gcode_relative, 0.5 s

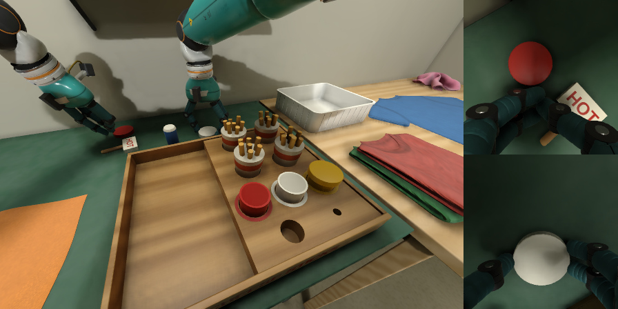R 609 -106 17, -1 -1 -100, -55 -84 1, 50, tips 0 -34 145, 12 33 146, -12 33 146. L 651 150 50, 28 -19 -94, -56 -83 0, 0, tips 0 4 145, 12 -4 147, -12 -6 146. Base. Head -20 40. Camera 188 -29 272, 72 -26 -64, -34 -94 0

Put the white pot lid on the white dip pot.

T1 G91 G1 X-1.7 Y0.5 Z6.0 A-0.3 B-0.9 C0.0 S35.3
T1 M100 (middle) 0.0 -1.3 -0.3
